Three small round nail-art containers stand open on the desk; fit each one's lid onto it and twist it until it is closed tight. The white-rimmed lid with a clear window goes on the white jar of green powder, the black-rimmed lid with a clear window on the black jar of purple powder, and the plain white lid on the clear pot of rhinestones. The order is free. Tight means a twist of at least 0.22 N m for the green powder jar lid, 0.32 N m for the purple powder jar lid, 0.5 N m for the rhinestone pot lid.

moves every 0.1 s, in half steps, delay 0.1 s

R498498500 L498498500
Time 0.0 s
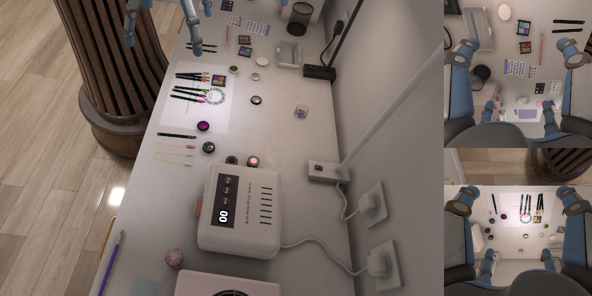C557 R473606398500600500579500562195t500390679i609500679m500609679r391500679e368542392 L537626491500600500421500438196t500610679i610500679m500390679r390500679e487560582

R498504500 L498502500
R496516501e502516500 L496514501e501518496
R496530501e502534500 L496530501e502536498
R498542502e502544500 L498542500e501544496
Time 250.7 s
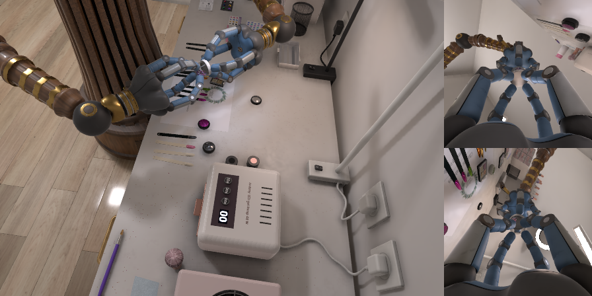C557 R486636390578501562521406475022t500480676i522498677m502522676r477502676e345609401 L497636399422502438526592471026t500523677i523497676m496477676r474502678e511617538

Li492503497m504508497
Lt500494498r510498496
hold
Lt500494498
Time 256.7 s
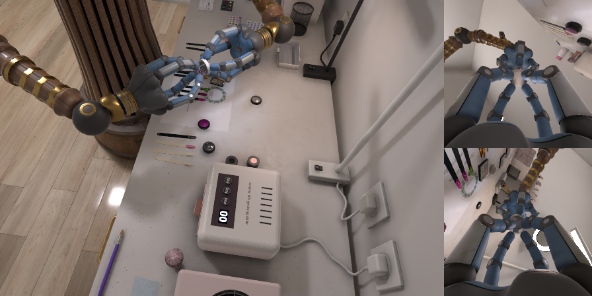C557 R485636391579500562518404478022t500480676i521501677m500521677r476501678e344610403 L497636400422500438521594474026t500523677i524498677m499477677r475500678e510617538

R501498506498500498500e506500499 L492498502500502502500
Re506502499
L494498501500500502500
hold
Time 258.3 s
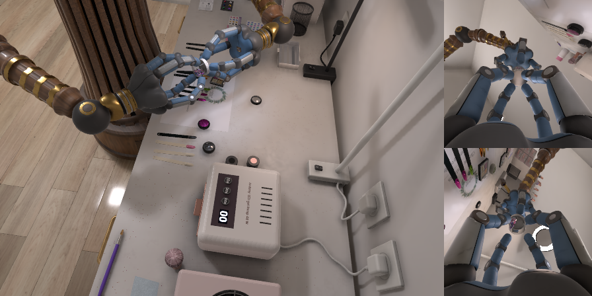C557 R485636392579500562517404479049t500465679i534500678m500534679r465500679e344610403 L496636401421500438520595475027t500524678i524499678m500478677r475500678e510617538

R501498504 Lr505500498
R504500507
R508500509
R510498510
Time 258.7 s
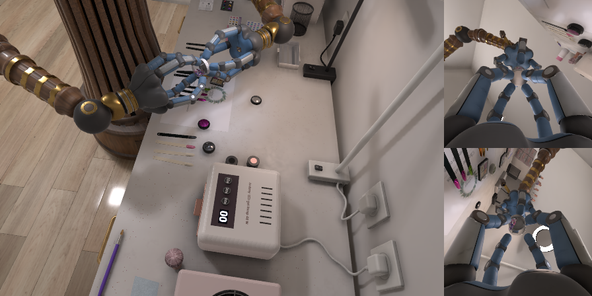C557 R486636392579500562517404479049t500465679i534500679m500534679r465500679e344611403 L496636401421500438520595475027t500524678i524499678m500478677r475500678e510617538

R508498510
R506498507
R503498505
hold
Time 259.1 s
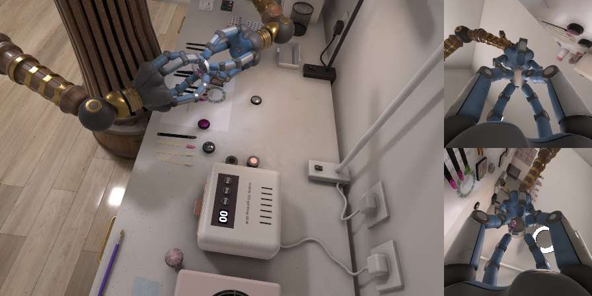C557 R488636394579500562517404479049t500465679i534500679m500534679r465500679e345611404 L496636401421500438520595475027t500524678i524499678m500478677r475500678e510617538

hold
hold
R498500500t500506500i495500500m500495500r506500500
R498502500t500512500i490500500m500489500r511500500
Rt500513500i488500500m500488500r512500500
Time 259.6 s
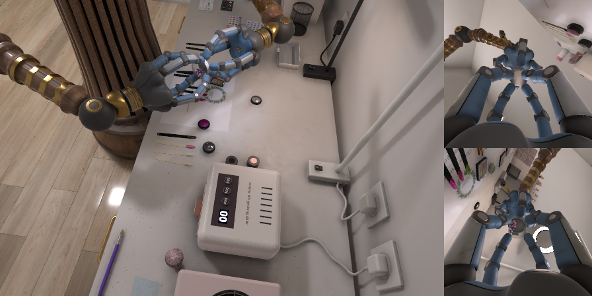C557 R488636394579500562517404479044t500468679i532500679m500532679r467500679e346611404 L496636401421500438520595475027t500524678i524499678m500478677r475500678e510617538

Rt500512500i488500500m500487500r513500500
Rt500505498i496500499m500494498r505500498
Rt500511495i489500495m500487494r513500494 Lt500495498i493501497m500505498r506500497
Rt500515493i483500492m500481491r519500491 Li492501496m500506497r507500497
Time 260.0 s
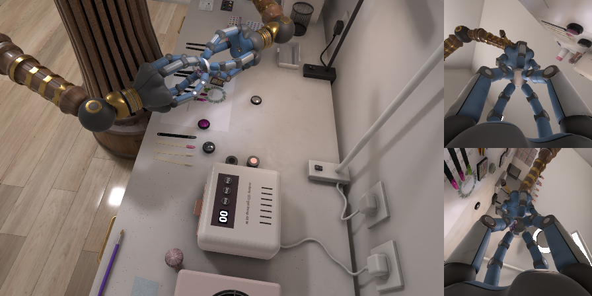C557 R487636394579500562517404479034t500474681i527500681m500528681r473500681e346611404 L496636401421500438520595475027t500524678i524499678m500478677r475500678e510617538

Rt500516493i482500492m500480491 Lt500496499i494501498m500504499r505500498
Lt500496498i493501497m500505498r506500497
Lt500495498i492501496m500506497r507500497
Lt500494497i491501495m500507496r508500496
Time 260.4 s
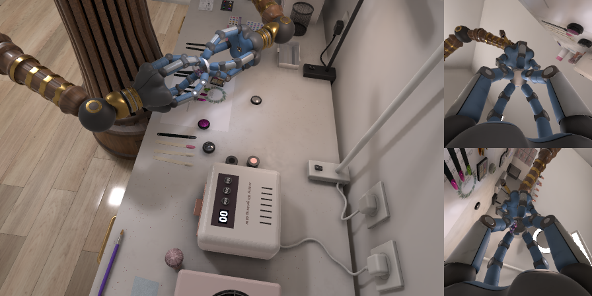C557 R487636394579500562517404479033t500475681i526501680m500528681r473501681e346611404 L496636401421500438520595475026t500523678i524499678m500478677r475499678e510617538

hold
hold
hold
hold
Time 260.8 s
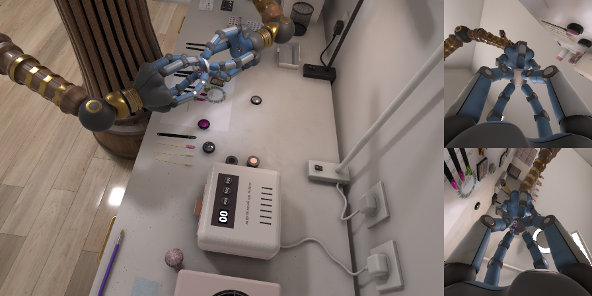C557 R487636394579500562517404479033t500475681i526501680m500528681r473501681e346611404 L496636401421500438520595475026t500523678i524499678m500478677r475499678e510617538

Li491501496
Lt500499498i496501497m500502498r503501497
Lt500507500i506501500m500492501r495501500
Lt500513501i512501501m500486502r489501501
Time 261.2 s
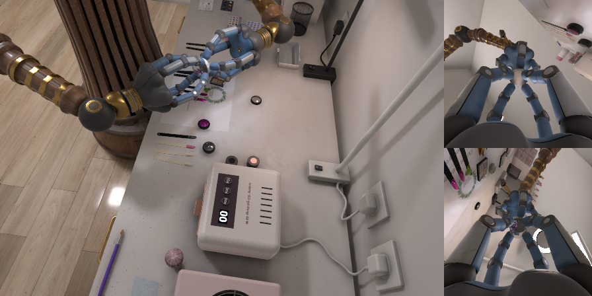C557 R487636394579500562517404479033t500475681i526501680m500528681r473501681e346611404 L496636401421500438520595475027t500524677i524499677m500477677r475500677e510617538

Lt500514502i513501502m500485503r487500503
Lm500491501
Lt500503500r496500500
Lm500499500r499500500
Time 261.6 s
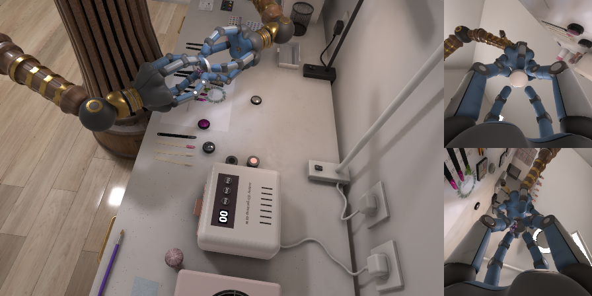C557 R488636394579500562517404479033t500475681i526501680m500528681r473501681e346611404 L496636401421500438520595475055t500538679i537500679m500463679r463500679e510617538

Lt500499500
L501498504
hold
L501498504
L500498502505500503500
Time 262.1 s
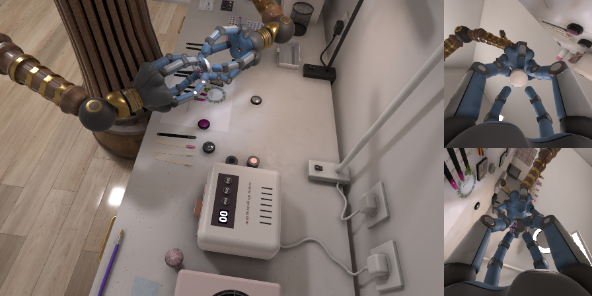C557 R488636394579500562517404479033t500475681i526501680m500528681r473501681e346611404 L496636401421500438520595475055t500537679i537500679m500463679r462500679e510617539

L500498502527498521500e513490501
L498498502549500538500
L498498502564500552500e525484503
L498500502574500558500
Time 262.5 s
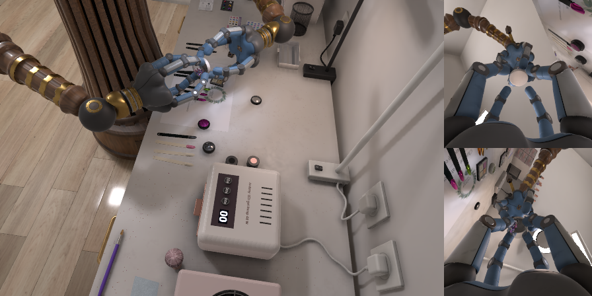C557 R488636394579500562517404479033t500475681i526501680m500528681r473501681e346611404 L497636401422500438500600500055t500537679i537500679m500463679r462500679e512616539

L498498502577500561500e531480501
L500498502577500561500
L500498502577500561500e533476499
L498498502574500560500
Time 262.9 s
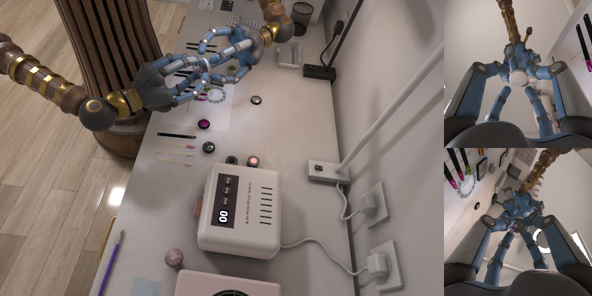C557 R488636394579500562517404479033t500475681i526501680m500528681r473501681e346611404 L497636401422500438457573554055t500537679i537500679m500463679r462500679e518612541

L496498499552500540500
L490500494
L488500492e505496487
L486500493
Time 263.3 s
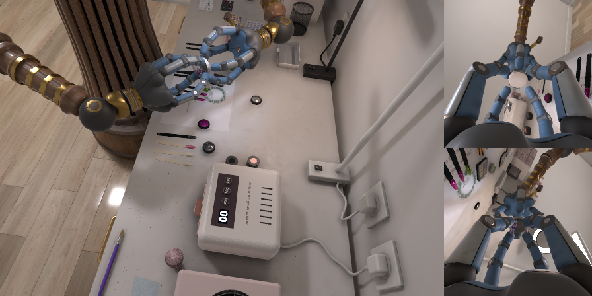C557 R488636394579500562517404479033t500475681i526501680m500528681r473501681e346611404 L496636400422500438443541571055t500537679i537500679m500463679r462500679e522609541

L489498494
L491498496
L496498499500500500500
hold
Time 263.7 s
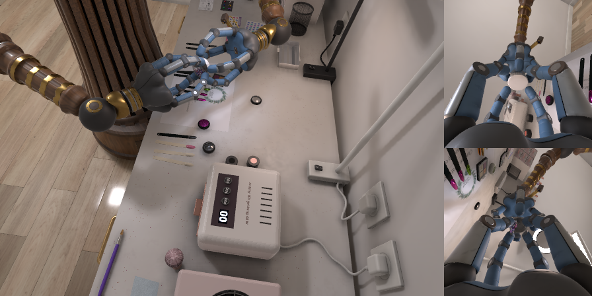C557 R488636394579500562517404479033t500475681i526501680m500528681r473501681e346611404 L494636398422500438444542571055t500537679i537500679m500463679r462500679e522609540

hold
L500498502t500496500i495500500m500504500r505500500
Lt500490500i490500500m500510500r510500500
L500498502t500488500i488500500m500512500r513500500
Lt500488500i487500500m500513500r513500500
Lt500499499i498500499m500504499r504500499
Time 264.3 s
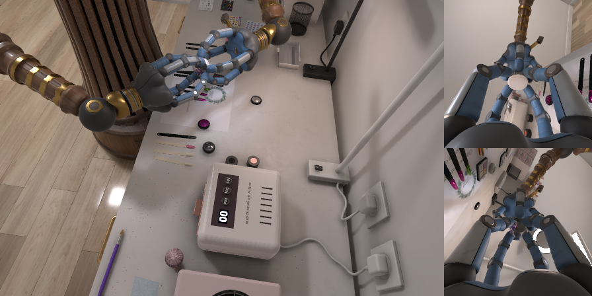C557 R488636394579500562517404479033t500475681i526501680m500528681r473501681e346611404 L494636398422500438444542571040t500529679i530500680m500470679r470500680e522609540

L498498502t500496497i494500496m500506496r506500496
Lt500493495i489500493m500511493r510500493
Lt500490495i486500493m500512493r513500493
Li487500494r512500494
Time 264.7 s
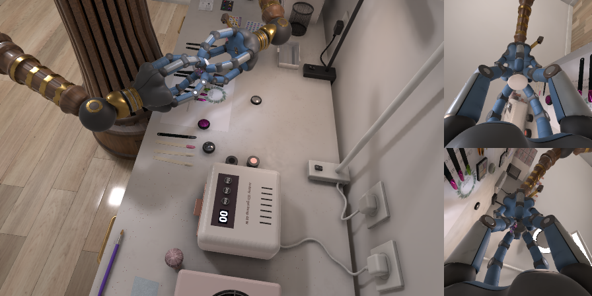C557 R488636394579500562517404479033t500475681i526501680m500528681r473501681e346611404 L494636399422500438443542571039t500529679i529500679m500471679r471500679e522609540

hold
Lt500492496
hold
hold
Rt500519491i476499488m500473487r526499487 Lt500487493i481500490m500518491r518500490
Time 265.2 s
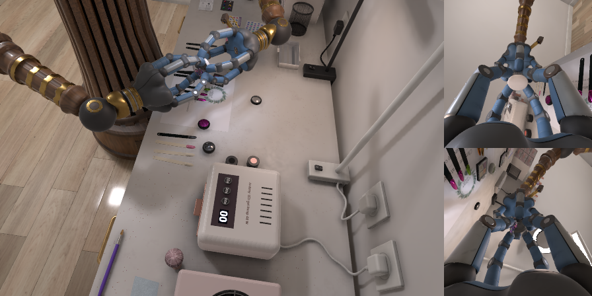C557 R488636394579500562517404479033t500475681i526501680m500528681r473501681e346611404 L494636398422500438443542571038t500529679i529500679m500471679r471500679e522609540

Rt500524487i469499482m500466481r532499481 Lt500482491i474500486m500525487r525500486
Rr533499481 Lm500526486r525500486
Rt500524487 Lt500482491i474500486
Ri469499482
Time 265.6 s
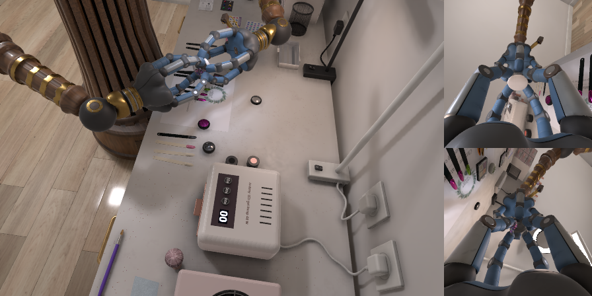C557 R488636394579500562517404479032t500476681i526501680m500527681r474501681e346611404 L494636398422500438444542571037t500528678i528500679m500472678r472500678e522609540

hold
hold
hold
hold
Rt500532480i459499472m500455470r543499471 Lt500474485i463500476m500536477r536501477
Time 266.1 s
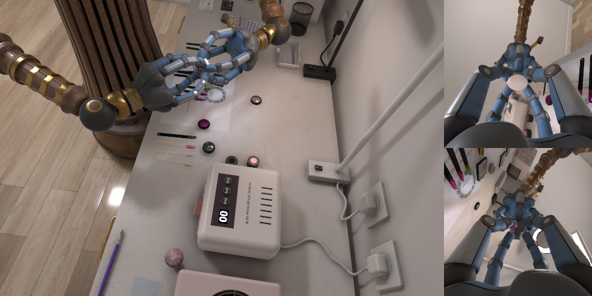C557 R488636394579500562517404479032t500476681i526501680m500527681r474501681e346611404 L494636398422500438444542571037t500528678i528500679m500472678r472500678e522609540

Rt500535477i454499467m500451465r547499466 Lt500470481i457500470m500542471r542501471
Rt500536477 Lt500469480i457500469m500543470r543501470
Ri454499466m500450464r548499465
Rt500536476r548499464 L500498502498500498500i457500469r543500470
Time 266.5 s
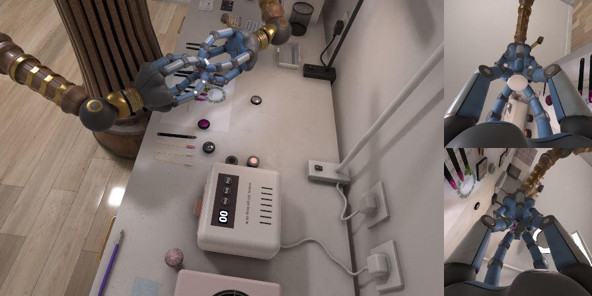C557 R488636394579500562517404479031t500476681i525501680m500527681r474501681e346611404 L494636398422500438444542571036t500527678i528500678m500472678r472500678e522609540

R496498501502500502500
R496498501505500503500 L502500502497500497500
R496496501505500505500 L502500502495500495500
R497496503505500505500i453500465m499450463 L502500502495500495500
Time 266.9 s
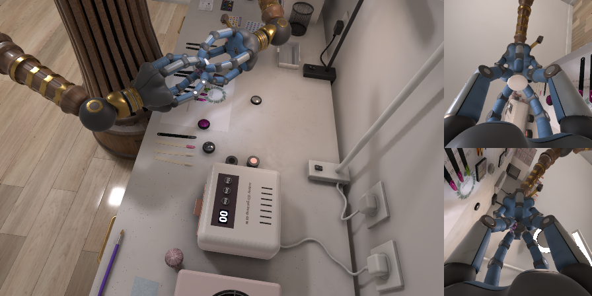C557 R488636394579500562518404477031t500476681i525500680m501527681r474502681e346611404 L494636398421500438444543571036t500527678i528500678m500472678r472500678e522609539

L502500502495500497500
hold
hold
Rr548498464 L502500502500498498500
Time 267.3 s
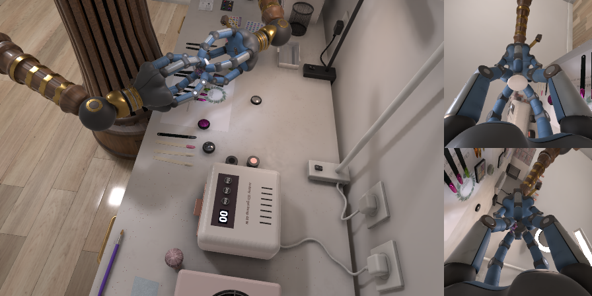C557 R488636394579500561520405476031t500476681i525500680m501527681r475502680e345611404 L494636398421499438445546570036t500527678i527499678m499472678r472501678e521610539

hold
hold
hold
hold
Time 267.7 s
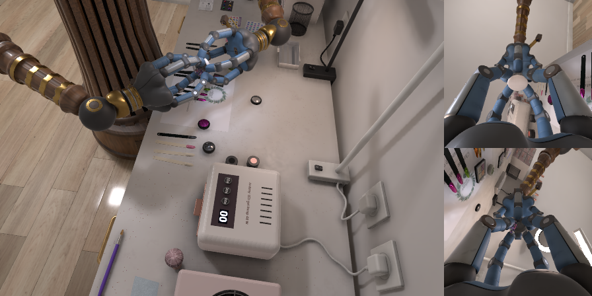C557 R488636394579501561520405476031t500476681i525500680m501527681r475502680e345611404 L494636398421499438445546570036t500527678i527499678m499472678r472501678e521610539

hold
R495496503504498501500 L502500502497500497500
R495496503505498503500 L504502501
R497496503505500503500 L504502499497498495500
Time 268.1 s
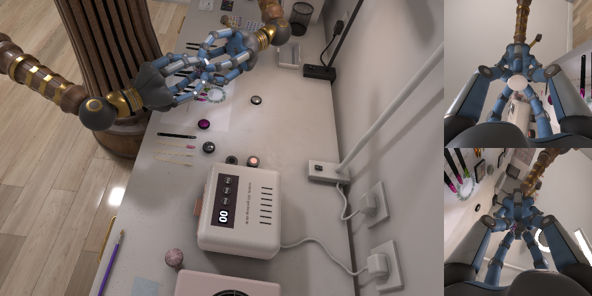C557 R488636394579500561520405475031t500476681i525500680m501527681r475502680e345611404 L493636398421499438445547569036t500527678i527499678m499472678r472501678e521610539

R495494503505500503500 L506502499495498495500
R495494505505498503500e498494490 L504502501495498495500
R495494505505498503500e500494490 L506504499
Re501496496 L506504499497498497500
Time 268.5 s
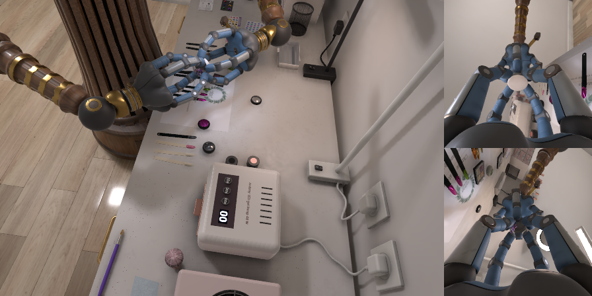C557 R488636394579501561522406473031t500476681i525499680m502527681r475503680e345610403 L493636398421499438446550568036t500527678i527498678m498472678r472502678e520610539

hold
hold
hold
hold
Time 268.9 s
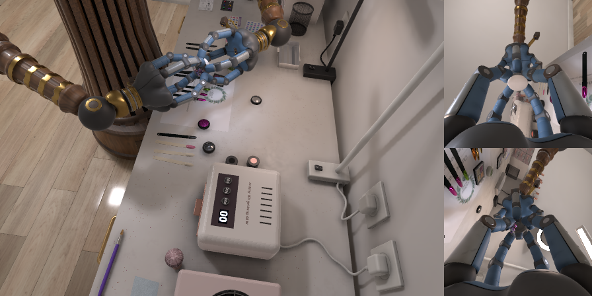C557 R488636394579501561523407472031t500476681i525499680m502527681r475503680e345610403 L493636398421499438447550568036t500527678i527498678m498472678r472502678e520610539

R495492507504498501500
R493492508 L508504498497498495500
R493492508504498501500 L508506498
R494492510507498503500 L508506498497498495500
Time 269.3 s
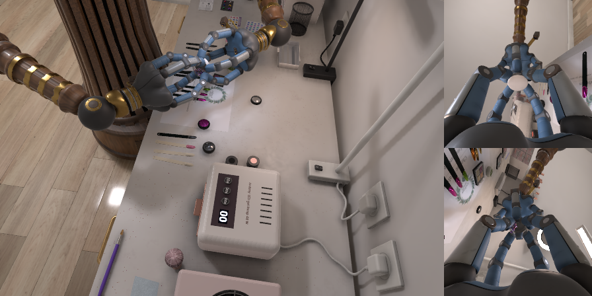C557 R488636394579501561523407471031t500476681i525499680m503527681r475503680e344610403 L493636398421499439447551568036t500527678i527498678m498472678r472502678e520610539

R494490510 L510506498
L509508496497496495500
R494490510504496501500
hold
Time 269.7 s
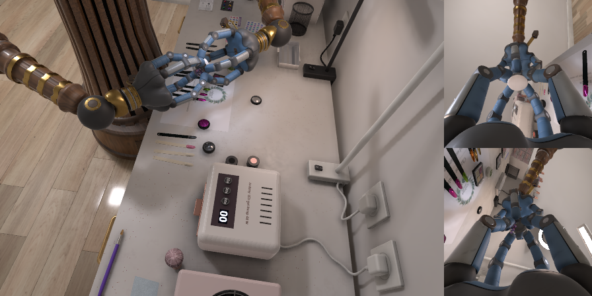C557 R487636394580501560524408470031t500476681i525498680m503527681r475504680e344610403 L493636398421499439448553567036t500527678i528498678m498472678r473502678e520610538

L510506498
hold
hold
hold
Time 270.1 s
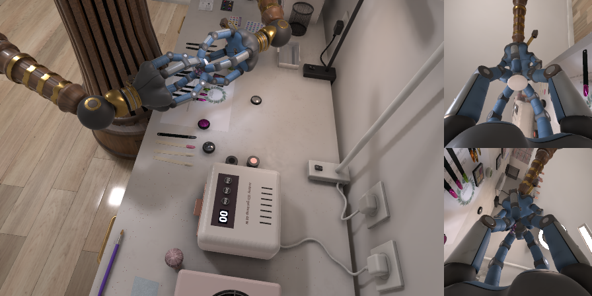C557 R487636394580502561525408470031t500476681i525498680m503527681r474504680e344610403 L493636398421499439448553567036t500527678i528498678m498472678r473502678e520610538

R494492510499496496500t500535478i455502468m497452466r546496467 L508504500502498500500t500472483i459502473m502540473r540498473
R495492507497496495500t500531481i461502474m497458472r541496473 L508504500504498501500t500476486i465502478m502535478r535498478
R497494505496498493500t500528484i464502478m497461476r537496477 L506502501507496503500t500479489i469502482m502531482r531498482e508494500
R499498504494498493500t500526486i467502480m497464479r534496480 L505500503509496504500t500481490i472501484m501528484r528499484
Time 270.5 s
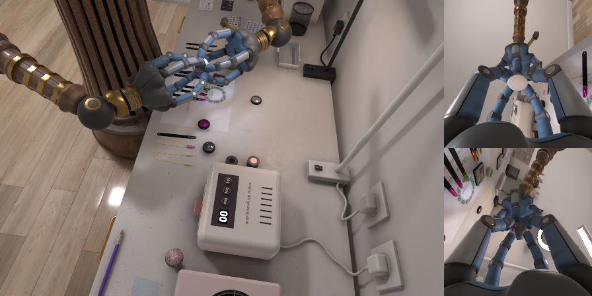C557 R487636394579501561523407472031t500476681i525498680m503527681r474504680e344610403 L493636398421499439447551568036t500527678i528498678m498472678r473502678e520610538

R498498502494498493500t500524487i469502482m497466481r532497482 L503500505507498503500t500482491i474501486m500526486r526500486
R498498500495498495500t500523488i470501483m498468482r531497483 L501498504505498503500t500483492i475500487m500524487r524500487
Ri472501484r530497483 Lt500484492i476499488m499523488r523501488
Rt500522489i472501485m498469484r529498484 Lt500484492i477498488m499522488
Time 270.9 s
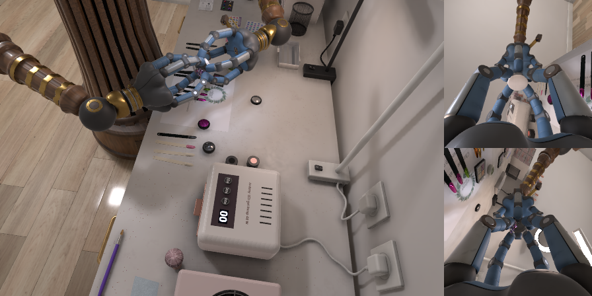C557 R488636394579500562519405476032t500476681i525499680m502527681r474502681e346611404 L494636398422500438444545570037t500528678i528500678m500472678r472500678e521610540

Ri473501485m499470484 Lt500485492i478498488m499521489r522502488
Rt500521489r528498485 Lr521502489
Lt500485493i478498489
Ri474500486m499471484 Lt500491496i487499494m499513494r513501494
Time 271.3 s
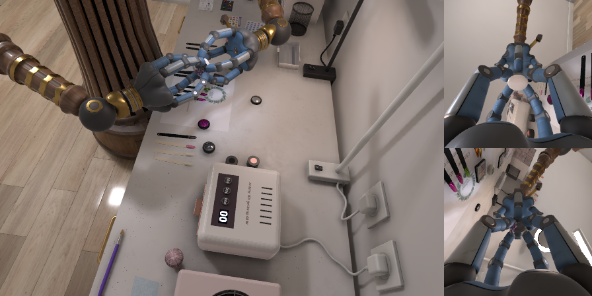C557 R488636394579500562519405476032t500476681i525500680m501527682r474502681e346611403 L494636398422500438444545570037t500528678i528499678m499472678r472501679e521610540

Lt500499499i498500499m500502499r503500499
Lt500501500i501500500m500499500r499500500
Lt500501500i501500500m500499500r499500500
Lt500502500i501500500m500499500r499500500
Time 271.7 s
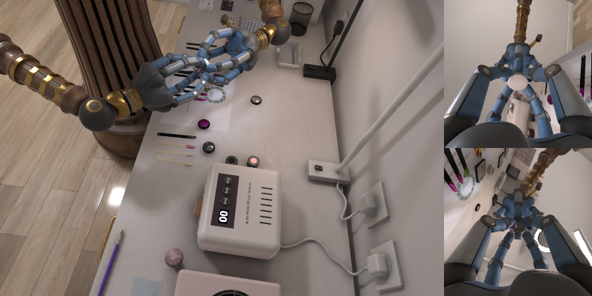C557 R488636394579500562519405476032t500476681i525500680m501527682r474502681e346611403 L494636398422500438444545570040t500530679i530499679m499470679r470501679e521610540

Lt500502499i502500499m500498499r498500499
Lt500503499i503500499m500498499r498500499
R498500502 Lt500502500
Lr498500500
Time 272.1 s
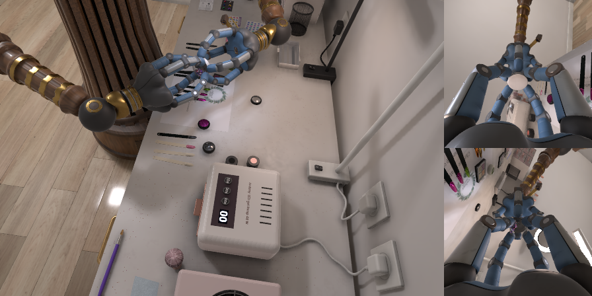C557 R488636394579500562519405476032t500476681i525500680m501527682r474502681e346611403 L494636398422500438444545570044t500532678i532499678m499468678r468501678e521610540

Lm501499501
R498498502498500498500 L498498502502500502500
R498498502490500492500 L498498502510500506500
R498498502485500489500e506500499 L500498502515500511500
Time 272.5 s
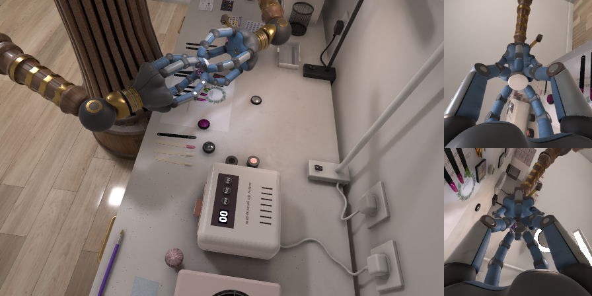C557 R488637394579500562519404477032t500476681i525500680m501527682r474502681e346611404 L494636399422500438444544570047t500533679i533499678m500467679r467501678e521610540

R500498502485500487500 L500498502515502513500r500499500
R498498500487500488500 L498500502513502512500
R498498502492500493500 L498500502507500505500
L498498502
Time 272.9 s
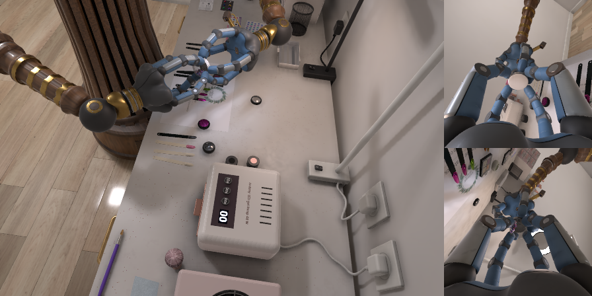C557 R488637394579500562510401487032t500476681i525500680m501527682r474502681e346612405 L494636399421500438441531575047t500533679i533499678m500466679r467500678e523609539

L498498502500500500500
hold
Rt500522488i472501484m499469483r529498483 Lt500496500i497501500m500505500r504500500
Rr530498483 Lt500490500i501501500m500510500r509500500
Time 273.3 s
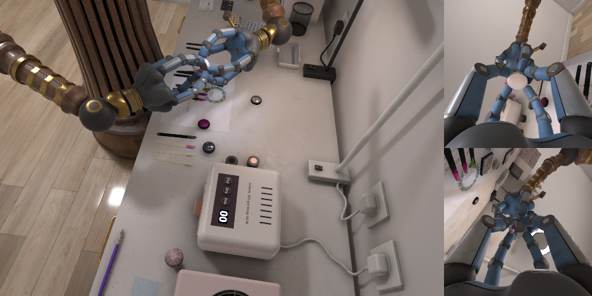C557 R488636394579500562509401488032t500476681i525499680m501527682r474502681e346612405 L494636399421500438441530575047t500533679i534499678m500466679r467500678e523609540

L496496501t500488500m500512500r511500500
Lt500499499i500499500m500503499r505500500
L496498501t500495496i492500498m499511494r507500496
L496498501t500488492i483500493m499520488r515501490
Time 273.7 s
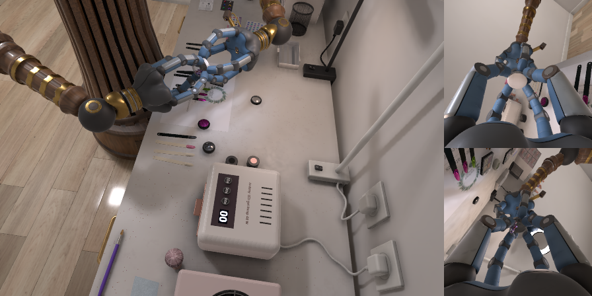C557 R487636393579500562509401488032t500476681i526500680m501528682r474502681e346612405 L494636399422500438441530575041t500529681i534500678m501469682r471499680e523609540

Lt500486493i482500492m499521489r517500490
Lt500486493
Lt500485493i483499492m499522489r519500490
Lt500483492i481499491m498524487r521500489
